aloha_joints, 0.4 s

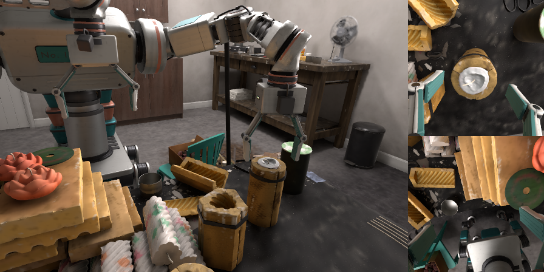R joints 137 8 -92 96 -105 108 -127, 530 30 887, 0 0 -100, 0 -100 0, 144. L joints -44 140 60 69 139 -96 29, 745 396 792, 0 0 -100, 40 92 0, 113. Torso joints 115. Camera 1162 -22 1071, -82 44 -38, 46 89 2
[-0.770, 2.448, 1.049, 1.199, 2.430, -1.669, 0.498, 0.79, 2.384, 0.131, -1.599, 1.669, -1.834, 1.889, -2.216, 1.00, 0.115]

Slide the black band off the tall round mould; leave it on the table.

[-0.840, 2.440, 1.070, 1.208, 2.356, -1.600, 0.484, 0.77, 2.390, 0.132, -1.596, 1.671, -1.833, 1.892, -2.215, 1.00, 0.113]
